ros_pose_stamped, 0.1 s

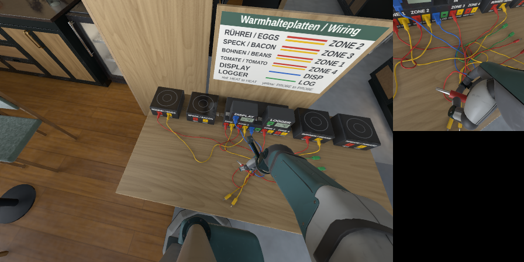R 97 419 952, -53 -18 -83, 73 39 -56, 2, tips 17 34 106, 19 57 108, 6 45 63. Base. Head 100 62. Camera -72 237 1579, -8 46 -88, 99 17 0
pose: {position: {x: 0.0967, y: 0.4190, z: 0.9521}, orientation: {x: -0.505, y: -0.812, z: 0.227, w: 0.187}}
gripper: {position: 0.0017}
thumb: {thumb_x: 0.0173, thumb_y: 0.0342, thumb_z: 0.1063}
index: {index_x: 0.0190, index_y: 0.0570, index_z: 0.1080}
middle: {middle_x: 0.0065, middle_y: 0.0447, middle_z: 0.0627}
base: {forward: 0.0000, left: 0.0000, turn_left: 0.000}
head: {pan: 1.739, tilt: 1.083}

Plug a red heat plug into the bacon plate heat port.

pose: {position: {x: 0.0973, y: 0.4188, z: 0.9521}, orientation: {x: -0.505, y: -0.812, z: 0.227, w: 0.187}}
gripper: {position: 0.0000}
thumb: {thumb_x: 0.0184, thumb_y: 0.0433, thumb_z: 0.1021}
index: {index_x: 0.0204, index_y: 0.0475, index_z: 0.1028}
middle: {middle_x: 0.0065, middle_y: 0.0453, middle_z: 0.0622}
base: {forward: -0.0562, left: -0.0005, turn_left: 0.020}
head: {pan: 1.736, tilt: 1.083}
